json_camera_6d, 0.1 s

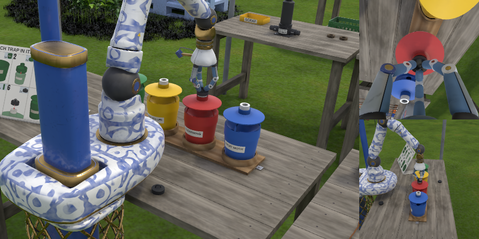R 81 -117 1674, -3 90 44, 72 -28 63, 15, tips 0 -15 145, 13 8 145, -13 8 145. Base. Camera 875, 4 -90 -44
{"arm": {"position": [0.081, -0.117, 1.674], "rotation": [-0.691, -0.340, 0.638, 0.722, -0.285, 0.631], "gripper": 0.015, "thumb": [0.000, -0.015, 0.145], "index": [0.013, 0.008, 0.145], "middle": [-0.013, 0.008, 0.145]}, "base": [0.000, 0.000, 0.000]}

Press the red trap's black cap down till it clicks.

{"arm": {"position": [0.081, -0.102, 1.682], "rotation": [-0.691, -0.337, 0.640, 0.722, -0.280, 0.633], "gripper": 0.017, "thumb": [0.000, -0.016, 0.145], "index": [0.013, 0.007, 0.144], "middle": [-0.012, 0.007, 0.144]}, "base": [0.000, 0.000, 0.000]}
